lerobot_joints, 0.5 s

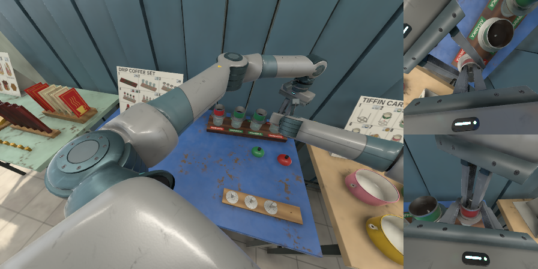R joints 86 6 -107 87 22 -60 93, 789 126 124, 83 26 -50, 30 -96 0, 57. L joints 91 13 -95 50 94 -87 -157, 784 126 125, 1 0 -100, 24 97 0, 14. Torso joints 675. Base. Head 44 49. Camera 105 54 598, 47 46 -75, 70 -72 0
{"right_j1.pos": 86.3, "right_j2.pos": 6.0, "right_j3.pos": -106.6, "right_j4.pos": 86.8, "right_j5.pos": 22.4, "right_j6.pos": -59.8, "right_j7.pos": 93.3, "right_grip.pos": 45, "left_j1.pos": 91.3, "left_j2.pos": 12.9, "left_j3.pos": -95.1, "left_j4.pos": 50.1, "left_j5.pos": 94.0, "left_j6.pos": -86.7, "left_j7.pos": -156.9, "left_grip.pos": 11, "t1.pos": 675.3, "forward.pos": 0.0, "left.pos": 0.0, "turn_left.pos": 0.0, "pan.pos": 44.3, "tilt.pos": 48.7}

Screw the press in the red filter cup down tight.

{"right_j1.pos": 86.7, "right_j2.pos": 6.5, "right_j3.pos": -106.7, "right_j4.pos": 87.8, "right_j5.pos": 22.2, "right_j6.pos": -59.3, "right_j7.pos": 92.9, "right_grip.pos": 38, "left_j1.pos": 91.4, "left_j2.pos": 13.0, "left_j3.pos": -94.6, "left_j4.pos": 50.4, "left_j5.pos": 93.6, "left_j6.pos": -87.4, "left_j7.pos": -157.7, "left_grip.pos": 0, "t1.pos": 674.4, "forward.pos": 0.0, "left.pos": 0.0, "turn_left.pos": 0.0, "pan.pos": 44.2, "tilt.pos": 48.7}
